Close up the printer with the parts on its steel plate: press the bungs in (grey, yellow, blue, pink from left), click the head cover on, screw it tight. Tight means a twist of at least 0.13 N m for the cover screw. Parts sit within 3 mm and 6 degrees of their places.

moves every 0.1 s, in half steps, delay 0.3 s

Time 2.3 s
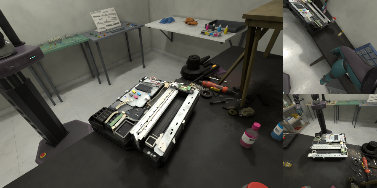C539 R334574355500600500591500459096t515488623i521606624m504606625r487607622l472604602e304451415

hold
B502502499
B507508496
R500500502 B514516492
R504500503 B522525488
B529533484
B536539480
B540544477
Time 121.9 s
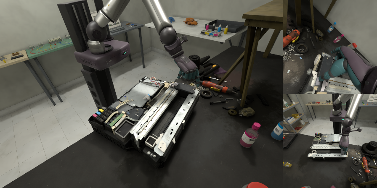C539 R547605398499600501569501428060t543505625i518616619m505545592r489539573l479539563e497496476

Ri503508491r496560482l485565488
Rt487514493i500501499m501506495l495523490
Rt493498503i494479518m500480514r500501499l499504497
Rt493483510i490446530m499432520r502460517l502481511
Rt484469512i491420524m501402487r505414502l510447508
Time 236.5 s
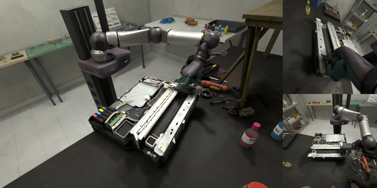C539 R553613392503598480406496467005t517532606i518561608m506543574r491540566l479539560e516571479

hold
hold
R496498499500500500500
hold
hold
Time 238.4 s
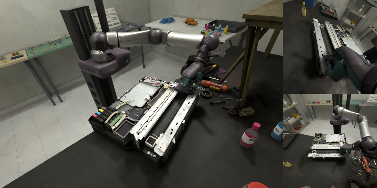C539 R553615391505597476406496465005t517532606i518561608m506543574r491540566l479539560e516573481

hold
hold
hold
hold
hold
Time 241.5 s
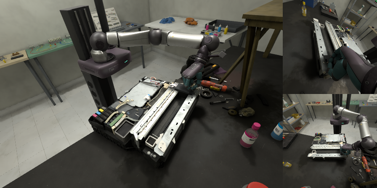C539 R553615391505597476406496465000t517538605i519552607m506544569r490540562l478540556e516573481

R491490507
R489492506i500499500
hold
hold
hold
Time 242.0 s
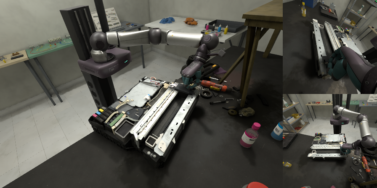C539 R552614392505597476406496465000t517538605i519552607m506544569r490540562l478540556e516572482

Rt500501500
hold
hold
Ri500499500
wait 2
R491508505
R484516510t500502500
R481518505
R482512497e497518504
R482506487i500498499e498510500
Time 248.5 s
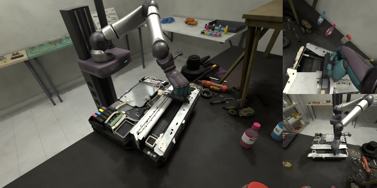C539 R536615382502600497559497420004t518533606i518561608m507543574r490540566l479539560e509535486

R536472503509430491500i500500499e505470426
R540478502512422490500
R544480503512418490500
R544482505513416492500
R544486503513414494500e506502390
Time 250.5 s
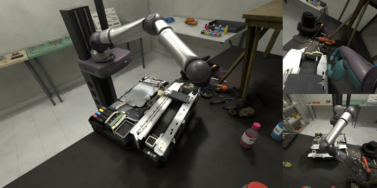C539 R557613383490597522584497554005t517532606i518562608m507543574r490540566l479539560e511543433

R498498500
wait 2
R495506505500496500500
R492512513500490500500
R489520519500486500500
R487524518500486500500
R490526515500488500500
R491526509
R495520503
R496512501
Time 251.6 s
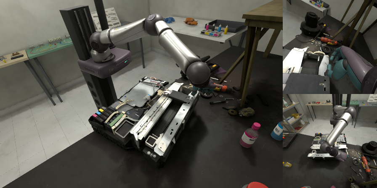C539 R556616385488597522581497558005t517532606i518562608m507543574r490540566l479539560e511544434

hold
Ri500500501
hold
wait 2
Ri499500502
hold
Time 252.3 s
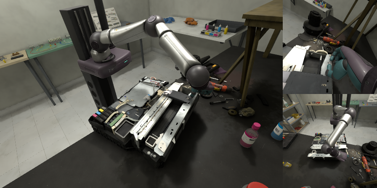C539 R556619386488597521579496561005t517532606i518561607m507543574r490540566l479539560e512546434

hold
Rt500505500i500496501
hold
Ri500496501
Ri500495500
Ri501495500
Rt500496500i501495499
Rt500499500i500498499
Rt500500499i500499499m500500498r500500498l500500498
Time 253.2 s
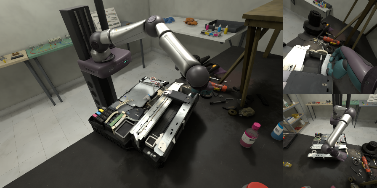C539 R556619386488597521579497561000t517537606i518557608m507543574r490540566l479539560e512546434

Rm500500497
Ri500499500r500500497l500500497
Rm500500498
Rm500500498r499501498l500501498
Rt500501500
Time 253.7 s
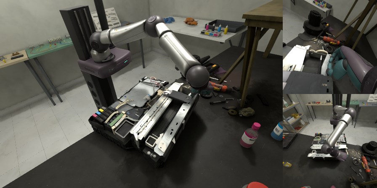C539 R556619386488597521579497561000t517536605i519553607m507543572r490540564l479539558e512546434

hold
hold
R498498500i500499499
R498496500
R498494500
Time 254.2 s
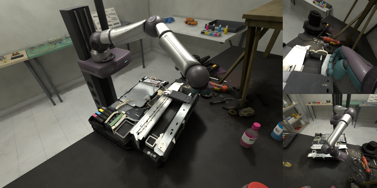C539 R556619386488597521579497561000t517537605i519553607m507544569r490541562l478540556e512546434

R498490500
R496486499
R496486499
hold
hold
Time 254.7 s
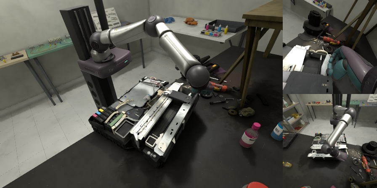C539 R556619386488597521579497561000t517537605i519553607m507544569r490541562l478540556e512545434

hold
hold
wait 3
R494492501500522500500e505492521
R490488499500544500500
R486486498500566500500
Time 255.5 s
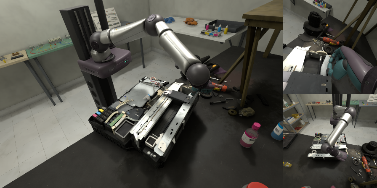C539 R556617386488597521579497561000t517537605i519553607m507544569r490541562l478540556e511544434

R484488498500576500500e503454563
R486494498500582500500e504458569
R486498498498584500500e503462575
R488500498498584500500e501466577
R486500498498584500500e500472579
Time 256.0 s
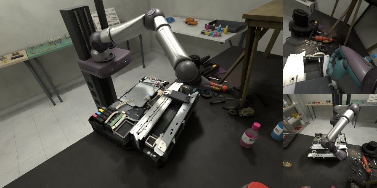C539 R554616386496597525596497527000t517537605i519553607m507544569r490541562l478540556e512538443

R486502498500584500500e498474583
R486502498500584500500e497480585
R488502498500584500500e495484586
R488502500498584500500e493488590
R488502500498584500500e491492590
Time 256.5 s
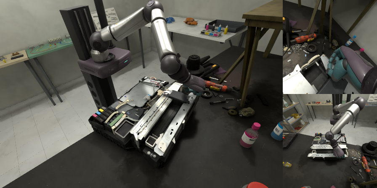C539 R553616386510597523596497472000t517537605i519553607m507544569r490541562l478540556e512532458

R488504500498580500500e489496585
R490504500498568500500e490500569
R492508501498552500500e492504551
R494510499500532500500e497506532
R496512499500518500500
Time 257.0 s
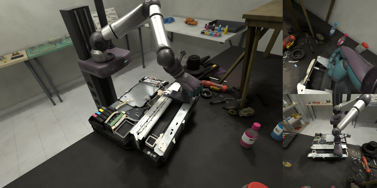C539 R552617385520597514568497427000t517537605i519553607m507544569r490541562l478540556e510530474

R496510499
hold
hold
hold
hold
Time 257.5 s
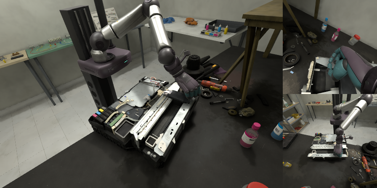C539 R551619385522597511556497417000t517537605i519553607m507544569r490541562l478540556e510531478

Ri500499500
Rt500500499i500499500
Rt500498500i500502500
Rt500495502i499505500
Rt500495501
Rt500498500
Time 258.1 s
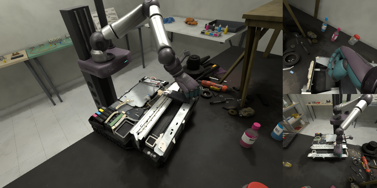C539 R551619385521597511556497417000t517536605i519553608m507544569r490541562l478540556e510531478

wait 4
R498496500
R498492502500498500500
R495492503500486500500
R495492505500474500500i500503500m500500502r500500502l500500501
R493496503500466498500l500500502
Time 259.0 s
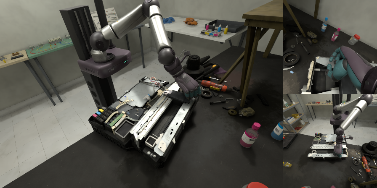C539 R551619385521597511557497418003t517533606i518558608m507543569r490541562l478540556e510531478

R493496503500466498500t500500501m500499503r500499503
R494498501500474498500m499500503r500500502l500500502
Rr500500502
hold
Rl501499501
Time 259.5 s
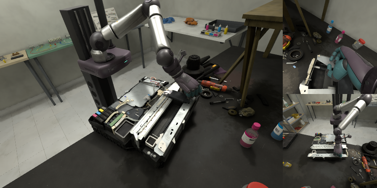C539 R551618386519597515570497429004t517533606i518561608m507543572r490540564l478540558e510531474

Rm500500501
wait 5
R498502500
R498504500
R498506500
hold
R498502500
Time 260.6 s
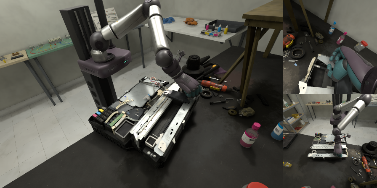C539 R551618386519597515573496431004t517533607i518561608m506543574r490541566l479539559e511531473

hold
hold
Rt500505500i500495500
hold
Ri500495500
Ri500495500
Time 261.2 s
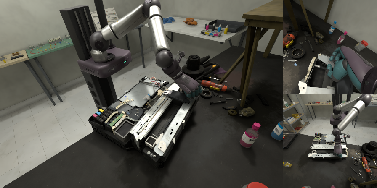C539 R551619386519597515573496431004t517533606i518561608m506543574r490541566l479539559e511531473

Ri501495500
Rt500501500i501495499
Rt500498500i500499499
Rt500499499i500499498m500500498r500500499l500500499
Ri500499499m500500497r500500498l500500498
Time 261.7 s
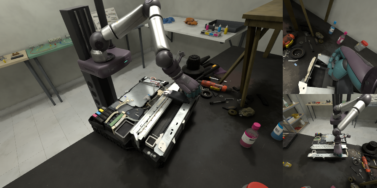C539 R551619386519597515573496431000t517538606i519553608m506543574r490541566l479539559e511531473

Rt500502499i500498499r500500497l500500497
Ri500498500m500500497
Rr500500498
hold
hold
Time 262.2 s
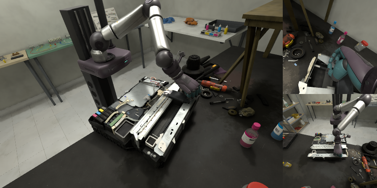C539 R551619386519597515573497431000t517537605i519553608m506543571r490541563l478539557e511531473

Rt500501500i500499500
Rt500500499i500500499
Rt500498500i500502500
Rt500495500i499505500
Rt500493501i499509500m500500501r500500501l500500501
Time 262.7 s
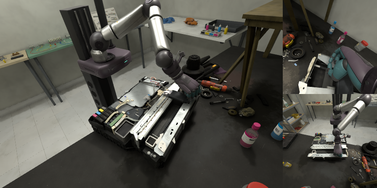C539 R551619386519597515573496431000t517537606i519553608m506543570r490540562l478539556e511531473

Rt500497501m500500502r500500502l500500502
hold
Ri500501500m500500502r500500502l501500502
R498498500m500500502r500500502
Rm500500502
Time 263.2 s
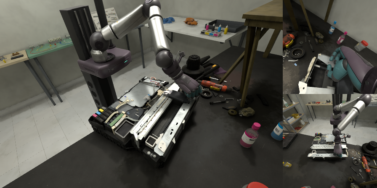C539 R551619386519597515573496431005t517532606i518561608m506543571r490540563l478539557e511531473

R498496500l500500501
R498494500
R496492501500508500500
R492492501500524500500e496498528
R492494501500530500500e495500534
R492496499500524500500
R496498499
R496500497
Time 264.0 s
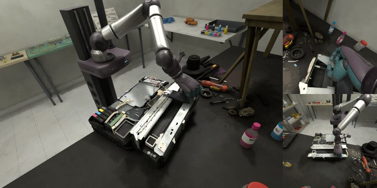C539 R550618386520597514568497427005t517532606i518562608m506543573r490540566l478539560e510530476

hold
hold
hold
hold
hold
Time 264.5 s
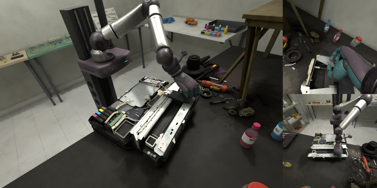C539 R550618386521597513562497422005t517532606i518562608m506543573r490540566l478539560e510531477

hold
R496498501500504500500t500501500i500499500
R495498503500508500500t500502499i500498499m500500499r500500498l501500498
R497500504t500501500i500499500m500501501r500500501l501500500
Rt500501499i500498499m500500499r500500499l500500499
R498502500m500500498r500500498l500500499
Rt500501500m500500497l500500498
R498504500m500500501r500500501l500500501
R498504500i500499500m500500501r500500501l501500500
